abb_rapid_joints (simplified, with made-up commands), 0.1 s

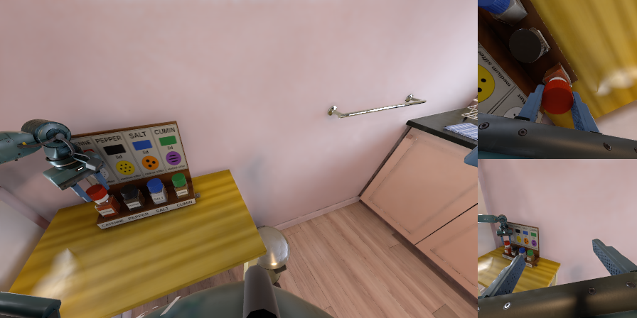R joints 29 39 48 142 -73 91 -7, 300 -256 1368, 67 74 -7, 72 -63 28, 110. L joints 104 83 -109 96 -89 85 -98, 402 490 1050, 0 0 -100, -93 36 0, 43. Torso joints 504. Base. Camera 115 8 1444, 78 8 -62, 10 -100 0
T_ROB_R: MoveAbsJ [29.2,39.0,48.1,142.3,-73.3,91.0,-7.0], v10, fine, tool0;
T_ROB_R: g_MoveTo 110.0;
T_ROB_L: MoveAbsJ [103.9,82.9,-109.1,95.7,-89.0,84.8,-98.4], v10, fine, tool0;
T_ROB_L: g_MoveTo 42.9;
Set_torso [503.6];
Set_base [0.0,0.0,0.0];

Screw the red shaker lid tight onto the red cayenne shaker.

T_ROB_L: MoveAbsJ [103.7,83.0,-109.2,96.2,-89.1,84.5,-98.0], v20, fine, tool0;
T_ROB_L: g_MoveTo 32.9;
Set_base [-0.1,-0.3,0.0];
